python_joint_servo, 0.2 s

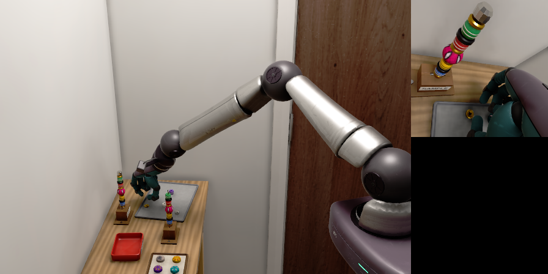R joints 70 70 35 66 105 -25 -129, 500 -539 34, -1 1 -100, 58 -81 -1, 10, tips 17 29 106, 18 65 108, 6 43 74, -10 40 66, -22 39 59. Torso joints 769. Base. Camera 654 788 829, -23 -88 -41, -97 26 -2
arm.servo_j([1.218, 1.224, 0.603, 1.154, 1.832, -0.437, -2.243])
arm.gripper.move(0.010)
arm.move_thumb(0.017, 0.029, 0.106)
arm.move_index(0.018, 0.065, 0.108)
arm.move_middle(0.006, 0.043, 0.074)
arm.move_ring(-0.010, 0.040, 0.066)
arm.move_little(-0.022, 0.039, 0.059)
torso.move(0.769)
base.move(0.000, 0.000, 0.000)

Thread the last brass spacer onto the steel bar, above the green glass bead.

arm.servo_j([1.214, 1.241, 0.603, 1.129, 1.831, -0.437, -2.250])
arm.move_thumb(0.018, 0.029, 0.106)
arm.move_index(0.018, 0.065, 0.107)
arm.move_middle(0.006, 0.044, 0.074)
arm.move_little(-0.021, 0.039, 0.059)
